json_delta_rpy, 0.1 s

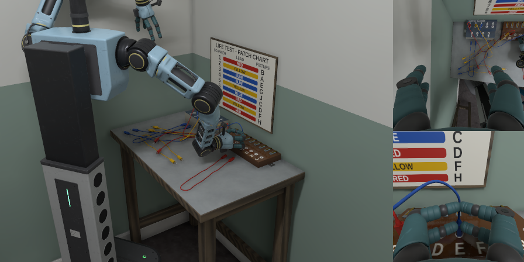R 408 -528 74, 80 -60 -4, -60 -80 0, 0, tips 19 -4 110, 19 7 110, -19 10 108, -19 -8 108. L 445 -61 500, 29 2 -96, -51 -84 -17, 112, tips 19 66 131, 19 -66 131, -19 -66 131, -19 66 131. Base. Camera -1132 -926 853, 84 34 -43, 37 -93 -2

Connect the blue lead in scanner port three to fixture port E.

{}
